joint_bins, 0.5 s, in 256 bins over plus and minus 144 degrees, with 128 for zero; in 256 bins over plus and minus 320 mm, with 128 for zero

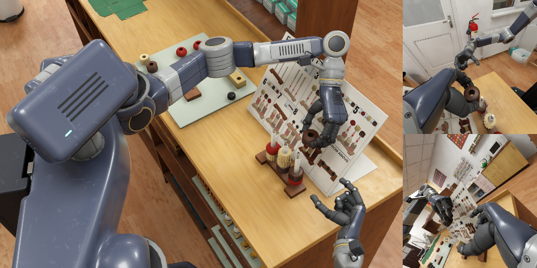R joints 28 35 -51 65 116 -58 -1, 534 28 1022, -36 93 0, 93 36 0, 50, tips 15 3 124, 15 91 125, 6 44 75, -10 40 66, -21 39 60. L joints 33 82 -73 45 118 -101 -48, 527 175 1065, -49 -12 -86, -25 97 1, 35, tips 16 -24 124, 23 -74 125, 6 -74 125, -10 -43 56, -22 -41 51. Torso joints 630. Base. Camera 231 -490 1972, 1 63 -78, 99 -14 -10

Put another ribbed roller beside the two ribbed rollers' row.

128 128 128 128 128 128 128 132 128 128 128 128 128 128 128 128 128 128 128 128 128 128 128 127 127 128 127 127 129 127 53 128 128 128 128 128 128 128 128 128 128 128 128 128 128 128 128 128 128 128
